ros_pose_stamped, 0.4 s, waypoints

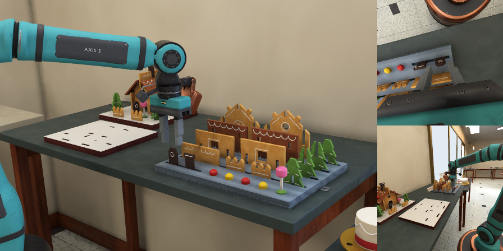R 457 -136 85, 0 0 -100, -23 97 0, 40. Camera -232 -1210 474, 55 79 -27, 81 -58 -4
pose: {position: {x: 0.4573, y: -0.1365, z: 0.0845}, orientation: {x: 0.115, y: -0.993, z: 0.001, w: 0.001}}
gripper: {position: 0.0400}

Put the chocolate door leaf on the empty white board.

pose: {position: {x: 0.4577, y: -0.1359, z: 0.0431}, orientation: {x: 0.115, y: -0.993, z: 0.001, w: 0.001}}
